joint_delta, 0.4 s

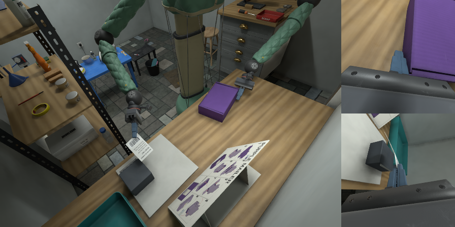R joints -14 58 -3 95 -26 -26 -1, 710 -756 185, 90 -34 -28, 26 -10 96, 0. L joints 59 30 -109 99 4 -22 62, 652 -80 31, 38 -67 -64, -87 -50 0, 0. Torso joints 930. Base. Camera 1234 -706 860, -63 18 -76, 41 90 -13

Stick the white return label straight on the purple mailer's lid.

R470464491596471440477499 L500500500500500499500500 B500500500
